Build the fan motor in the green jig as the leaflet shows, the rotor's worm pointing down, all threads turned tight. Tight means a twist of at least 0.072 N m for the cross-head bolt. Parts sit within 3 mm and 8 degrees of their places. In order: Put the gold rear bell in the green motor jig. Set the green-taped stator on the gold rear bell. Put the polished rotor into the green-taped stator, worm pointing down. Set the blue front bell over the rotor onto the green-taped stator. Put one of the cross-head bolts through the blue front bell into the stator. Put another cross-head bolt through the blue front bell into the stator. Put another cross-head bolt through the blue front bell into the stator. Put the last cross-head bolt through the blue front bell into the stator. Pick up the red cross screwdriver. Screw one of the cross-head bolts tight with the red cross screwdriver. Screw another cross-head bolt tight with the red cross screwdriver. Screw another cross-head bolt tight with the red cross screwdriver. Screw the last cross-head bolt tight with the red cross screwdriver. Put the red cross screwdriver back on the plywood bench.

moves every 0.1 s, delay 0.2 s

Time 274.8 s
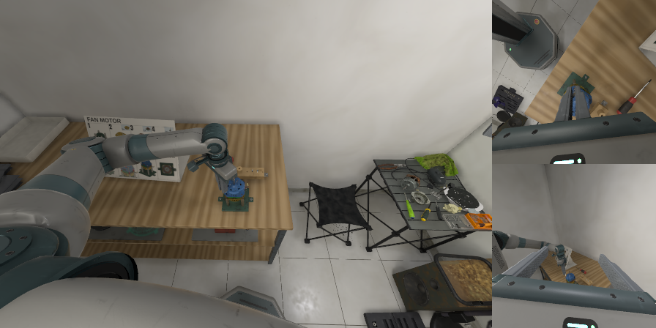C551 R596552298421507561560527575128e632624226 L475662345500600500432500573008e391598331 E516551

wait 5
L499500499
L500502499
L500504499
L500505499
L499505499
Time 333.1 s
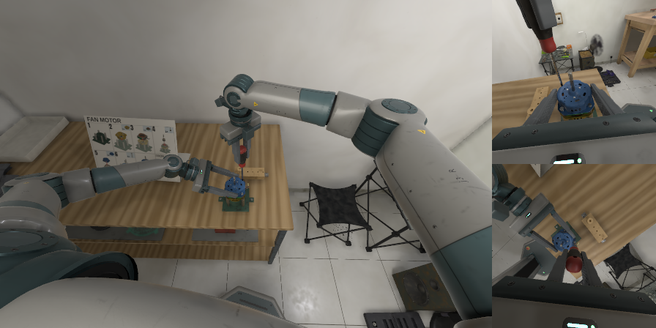C551 R497635359500600500561500579031e571563317 L492670351588547498497500400083e371605303 E516551

R501499498500418500500
R501499498500418500500
R501499498500418500500
R502498498500422500500
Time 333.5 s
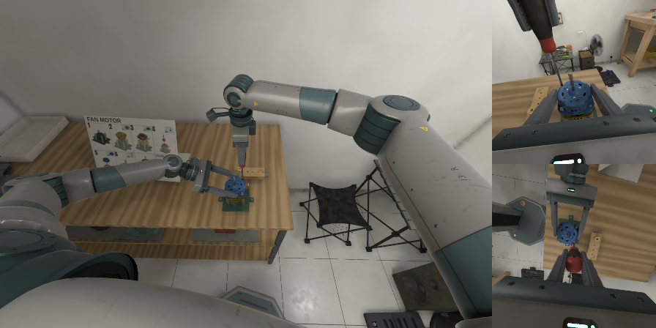C551 R497636359500600500491500600031e571562317 L492670351588547498497500400083e371605303 E516551

R502498498500436500500
R501498498500451500500
R501499498500463500500
R501499498500469500500
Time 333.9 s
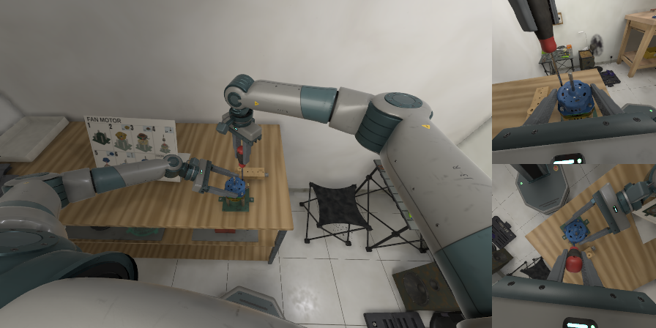C551 R497635359500600500424500565031e572561317 L492670351588547498497500400083e371605303 E516551

R501499498500472500500
R501499498500472500500
R501498499500461500500
R501499499500446500500
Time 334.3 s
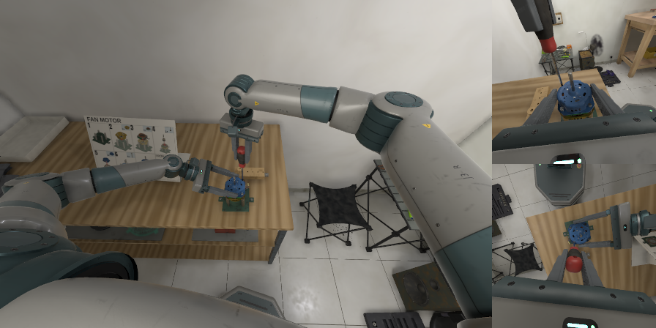C551 R497636359500600500406500533031e572560317 L492670351588547498497500400083e371605303 E516551

R501501499500448500500
R501505498
R501506498500498500500
R501504498500531500500
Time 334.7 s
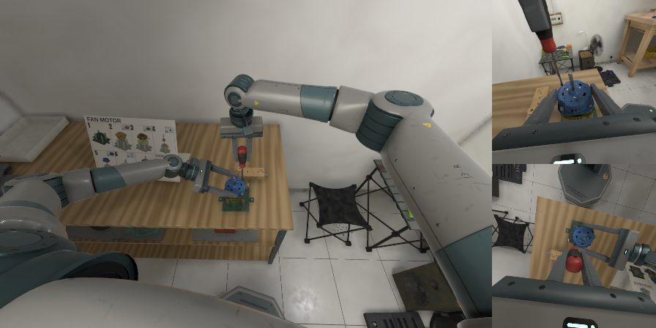C551 R497636359500600500401500489031e571560317 L492670351588547498497500400083e371605303 E516551

R500502498500557500500
R500501498500571500500
R500501498500577500500
R500502498500580500500e498509499
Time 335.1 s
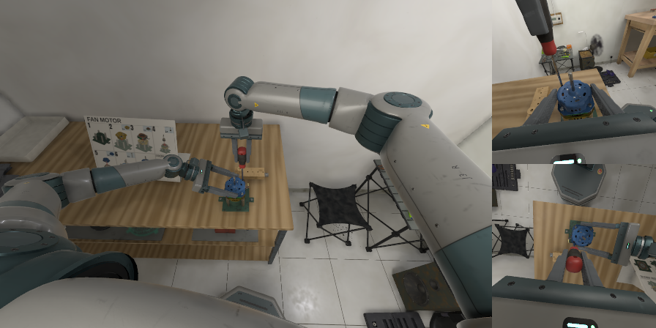C551 R497637359500600500403500525031e571561317 L492670351588547498497500400083e371605303 E516551

R501502498500573500500
R501502498500559500500
R501501498500545500500
R501501498500535500500
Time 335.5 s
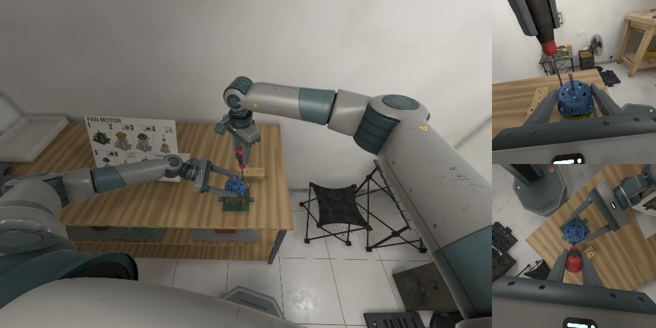C551 R497637359500600500441500581031e571562317 L492670351588547498497500400083e372605303 E516551

R501501498500531500500
R501502498499529500500
R501502498499528500500
R501501498499528500500
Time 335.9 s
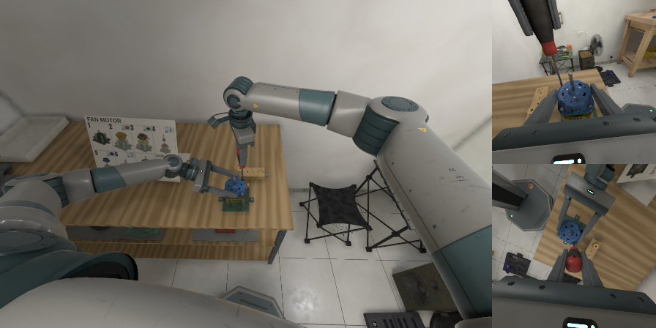C551 R497637359500600500479500598031e571563317 L492670351588547498497500400083e372605303 E516551

R501501498500528500500
R501501498500528500500
R501501498500528500500
R501501498500528500500
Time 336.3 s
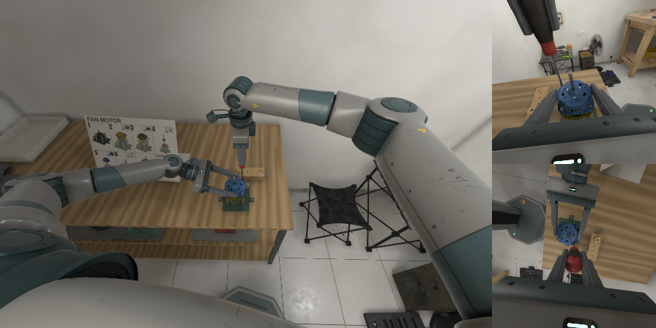C551 R497637359500600500507499600031e571563317 L492670351588547498497500400083e371605303 E516551

R501501498499532500500
R501501498499546500500
R501502499500562501500
R502502498500574501500
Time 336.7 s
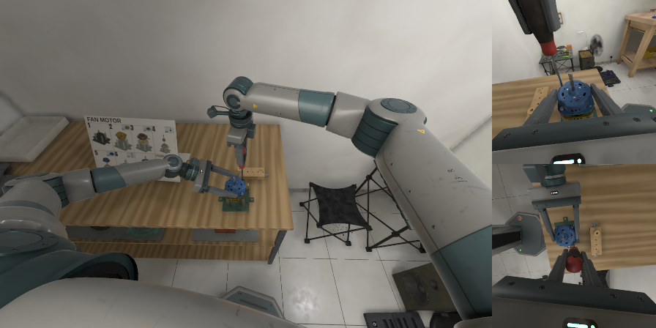C551 R497637359500600500538499592031e571564317 L492670351588547498497500400083e371605303 E516551

R502502498500580501500
R502502498500583501500e498513499
R501502498499584500500
R501502498499585500500
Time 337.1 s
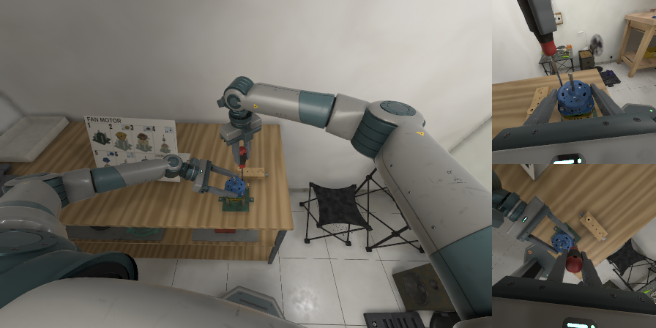C551 R497637359500600501587500549031e571565317 L492670351588547498497500400083e371605303 E516551

R501501498499585500500
R501502498500585501500
R502502498500585501500
R502501498500585501500
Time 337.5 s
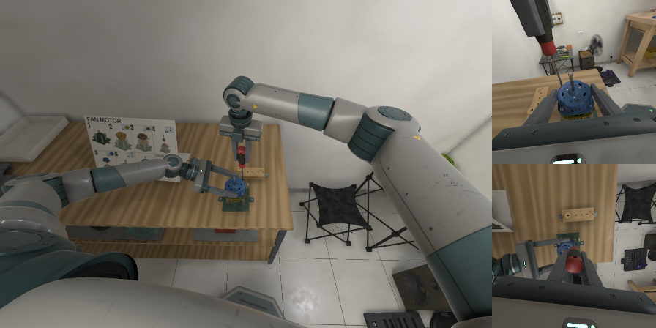C551 R497637359501600500589500455031e571568316 L492670351588547498497500400083e371605303 E516551

R501501498500579501500
R501501498500558500500
hold
R501501498500516500500
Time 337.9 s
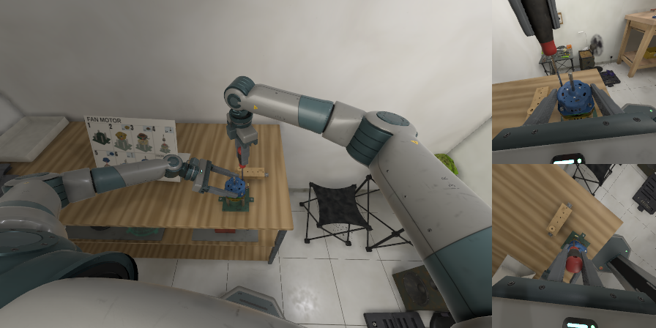C551 R497637359500600500529500404031e571571316 L492670351588547498497500400083e371605303 E516551

hold
hold
hold
hold
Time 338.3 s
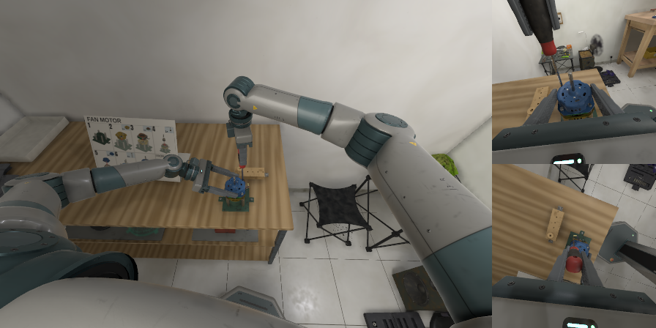C551 R497637359501600500516500401031e570572316 L492670351588547498497500400083e371605303 E516551

R501498498500502501500
R501495498500500501500
R501494498500480500500
R500494499500456500500
R500496499500435500500
